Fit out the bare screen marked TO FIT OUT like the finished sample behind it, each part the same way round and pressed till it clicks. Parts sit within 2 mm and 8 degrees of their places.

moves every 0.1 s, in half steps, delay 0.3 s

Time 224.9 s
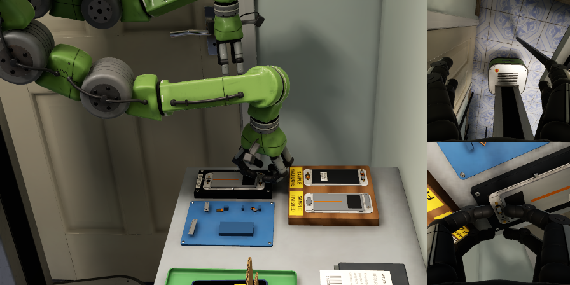C530 R515682527500597524416487553011t518486631i518514630m482513630r482486630e437618513 L502649600500600500508500400126t518574647i518426647m482426647r482574647e427603608

R495498473497566494500
R494498472497566494500
R494498472497568494500
R491498472496568496500
R491498472496568496500
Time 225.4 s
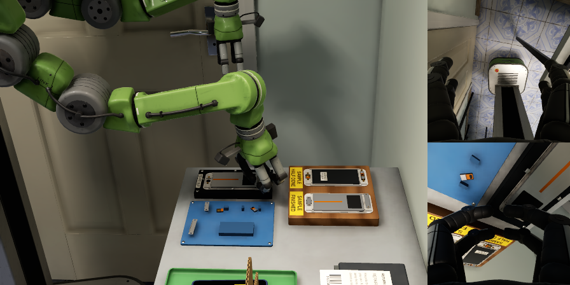C530 R516682520517597517457492590011t518486631i518514630m482513630r482486630e427623512 L502649600500600500508500400126t518574647i518426647m482426647r482574647e427603608

R491498472496566496500
R490498473494568497500
R490498473493568499500
R488500475493566499500
R488502475493564499500
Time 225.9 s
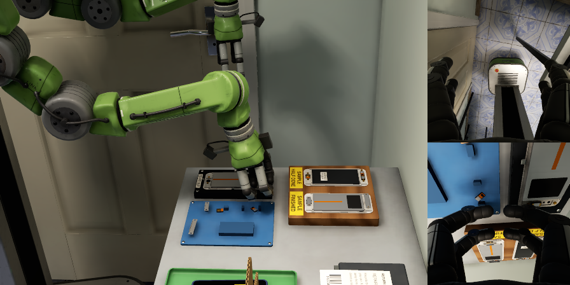C530 R514682511527596497525496597011t518486631i518514630m482513630r482486630e420626514 L502649600500600500508500400126t518574647i518426647m482426647r482574647e427603608

R488504478496558499500
R491512486497536500500
R496516496
R499510501500502500500
hold
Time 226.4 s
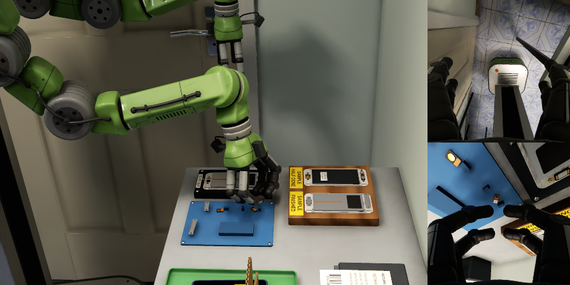C530 R512682504522595479571499571011t518486631i518514630m482513630r482486630e421627515 L502649600500600500508500400126t518574647i518426647m482426647r482574647e427603608

hold
R497498500
hold
R499502501503500503500
R499508501506500506500
R499516501506500506500
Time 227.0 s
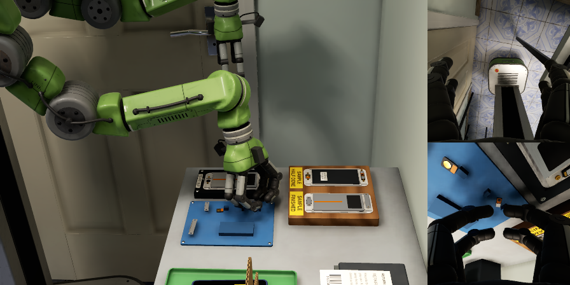C530 R511685503520595477575500566011t518486631i518514630m482513630r482486630e421627515 L502649600500600500508500400126t518574647i518426647m482426647r482574647e427603608

R499520499504500504500
R500518500
R499512501503500500500
hold
R497502500500500500500
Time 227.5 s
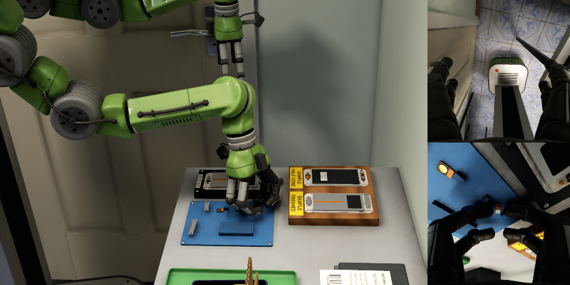C530 R511689504516597481575501566011t518486631i518514630m482513630r482486630e424627514 L502649600500600500508500400126t518574647i518426647m482426647r482574647e427603608

hold
Ri500500501
Rt500502501i500498501m500498500r500502500
Rt500504501i500496501m500496501r500505501
Ri500496500m500496500r500505500
Rt500503500i500495500m500495500r500505500
Rt500503501i500496501m500495500r500505500
